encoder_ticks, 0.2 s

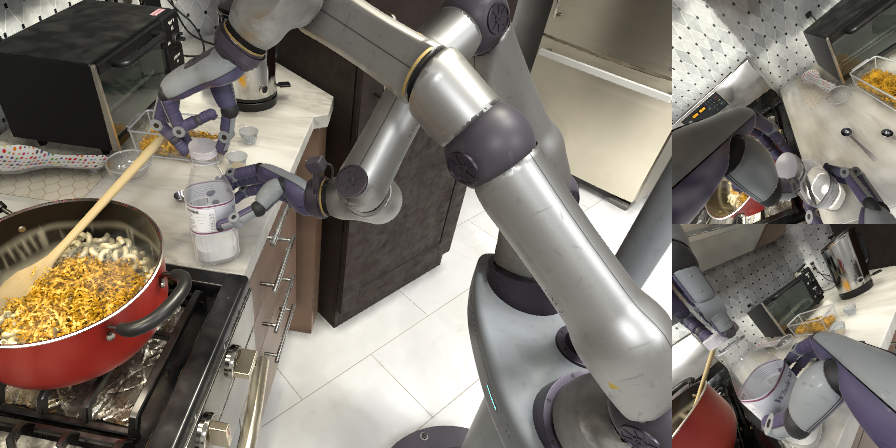R joints -31 36 114 62 -65 31, 592 -104 89, 88 33 -35, 35 -94 1, 62, tips 17 9 137, 26 88 138, 5 87 138, -15 85 134. L joints -45 56 37 -40 74 43, 605 -99 208, 0 2 -100, -100 3 0, 34, tips 16 -25 137, 25 -76 137, 5 -76 138, -11 -28 70. Camera 432 522 579, -3 -77 -64, -100 0 6
1696,2453,3349,2748,1313,2404,62,17,9,137,26,88,138,5,87,138,-15,85,134,1534,2687,2472,1590,2890,2541,34,16,-25,137,25,-76,137,5,-76,138,-11,-28,70

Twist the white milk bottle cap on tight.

1695,2454,3350,2747,1313,2404,47,15,21,137,26,81,137,5,82,137,-15,82,133,1534,2704,2436,1593,2910,2526,19,18,-46,132,25,-67,135,5,-65,134,-11,-28,71
